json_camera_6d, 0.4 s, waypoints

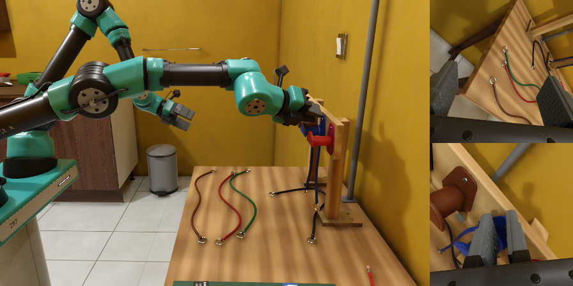R 258 -79 878, 89 19 42, 45 -49 -74, 14. L -104 -86 1305, 90 44 5, 22 -35 -91, 94. Camera 514, -1 -94 -33
{"right": {"position": [0.258, -0.079, 0.878], "rotation": [-0.068, -0.851, 0.521, 0.452, -0.492, -0.744], "gripper": 0.014}, "left": {"position": [-0.104, -0.086, 1.305], "rotation": [0.386, -0.825, 0.413, 0.223, -0.350, -0.910], "gripper": 0.094}}

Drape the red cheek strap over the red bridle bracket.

{"right": {"position": [0.250, -0.103, 0.868], "rotation": [0.009, -0.924, 0.383, 0.453, -0.338, -0.825], "gripper": 0.014}, "left": {"position": [-0.105, -0.086, 1.305], "rotation": [0.386, -0.825, 0.413, 0.223, -0.350, -0.910], "gripper": 0.094}}
